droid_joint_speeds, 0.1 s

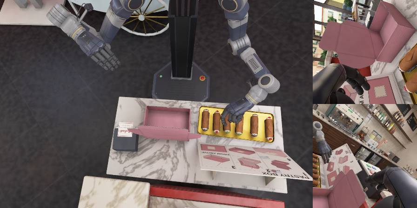R joints 59 50 -9 112 100 -115 -21, 360 -271 431, 24 35 -91, 52 74 42, 96, tips 15 -12 123, 21 106 124, 4 106 125, -13 107 122, -28 104 102. L joints 64 20 -42 93 65 -80 -105, 507 262 157, 61 -3 -79, -17 97 -17, 43, tips 15 -18 124, 24 -76 125, 6 -76 125, -10 -40 66, -22 -39 60. Torso joints 708. Base. Camera 796 39 1195, -32 -12 -94, -10 99 -10

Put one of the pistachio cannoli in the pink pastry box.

[0.00, 0.00, 0.00, 0.00, 0.00, 0.00, 0.00, 0.00, 0.000, 0.000, 0.000, 0.000, 0.000, 0.000, 0.000, 0.000, 0.000, 0.000, 0.000, 0.000, 0.000, 0.000, 0.000, 0.37, 0.05, 0.03, -0.35, -0.03, -0.60, -0.98, 0.55, 0.000, 0.000, 0.000, 0.000, 0.000, 0.000, 0.000, 0.000, 0.000, 0.000, 0.000, 0.000, 0.000, 0.000, 0.000, 0.000, 0.000, 0.000, 0.00]
